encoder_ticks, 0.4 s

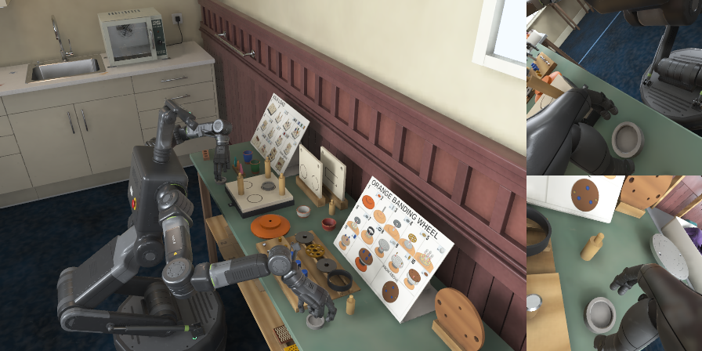R joints 137 106 -106 86 -114 69 -156, 389 -723 45, 0 0 -100, 74 -68 0, 69, tips 15 5 124, 24 88 125, 6 89 125, -10 41 66, -22 40 59. L joints 76 64 -49 120 118 -90 -59, 373 214 43, 0 1 -100, 42 91 0, 68, tips 15 -5 125, 23 -88 125, 6 -89 125, -10 -40 66, -21 -39 59. Torso joints 115. Base. Camera -83 -1590 1120, 30 81 -51, 93 -37 -4
3608,3254,846,3025,756,2836,268,69,15,5,124,24,88,125,6,89,125,-10,41,66,-22,40,59,2916,2781,1487,3411,3396,1023,1373,68,15,-5,125,23,-88,125,6,-89,125,-10,-40,66,-21,-39,59,115,0,0,2048

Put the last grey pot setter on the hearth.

3607,3254,845,3025,756,2835,269,69,15,5,124,24,89,125,6,89,125,-10,41,65,-21,40,59,2891,2787,1454,3410,3366,1058,1341,51,15,-12,124,23,-83,126,6,-83,125,-10,-40,66,-21,-39,60,115,0,0,2048
